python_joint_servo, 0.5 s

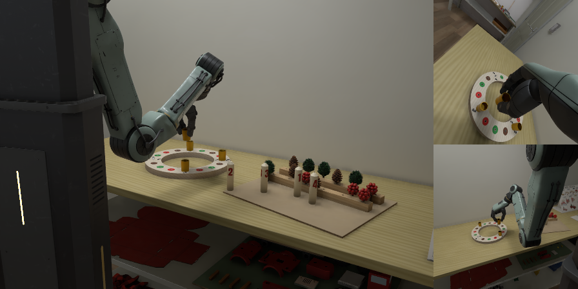R joints 27 12 116 42 -109 -65, 532 -79 166, 14 -2 -99, 55 83 5, 20, tips 20 36 149, 30 75 150, 8 75 150, -13 51 68. Torso joints 647. Base. Camera -813 -559 506, 93 26 -26, 27 -96 1
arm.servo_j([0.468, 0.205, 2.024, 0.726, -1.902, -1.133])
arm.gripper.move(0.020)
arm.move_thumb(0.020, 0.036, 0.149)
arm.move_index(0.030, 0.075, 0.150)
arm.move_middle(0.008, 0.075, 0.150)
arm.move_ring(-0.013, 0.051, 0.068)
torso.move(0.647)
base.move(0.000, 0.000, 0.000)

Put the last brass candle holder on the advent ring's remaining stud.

arm.servo_j([0.236, 0.338, 1.821, 0.739, -1.928, -1.290])
arm.gripper.move(0.005)
arm.move_thumb(0.020, 0.051, 0.144)
arm.move_index(0.029, 0.069, 0.148)
arm.move_middle(0.008, 0.067, 0.147)
arm.move_ring(-0.013, 0.051, 0.067)
